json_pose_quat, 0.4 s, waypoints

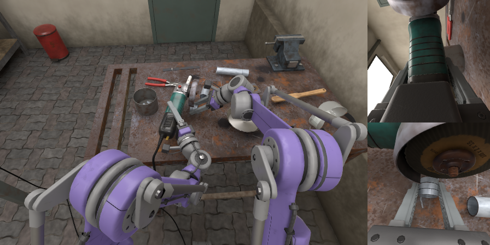R 584 -87 18, 26 64 -72, 94 -34 3, 35. L 515 15 96, 93 36 4, 1 8 -100, 60. Camera 33 -5 665, 59 -4 -80, -7 -100 0
{"right": {"position": [0.584, -0.087, 0.018], "rotation": [0.202, -0.755, -0.537, -0.316], "gripper": 0.035}, "left": {"position": [0.515, 0.015, 0.096], "rotation": [0.609, -0.558, 0.410, -0.387], "gripper": 0.060}}

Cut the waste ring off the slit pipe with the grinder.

{"right": {"position": [0.584, -0.087, 0.017], "rotation": [0.202, -0.756, -0.537, -0.316], "gripper": 0.000}, "left": {"position": [0.515, 0.015, 0.098], "rotation": [0.609, -0.558, 0.405, -0.393], "gripper": 0.050}}
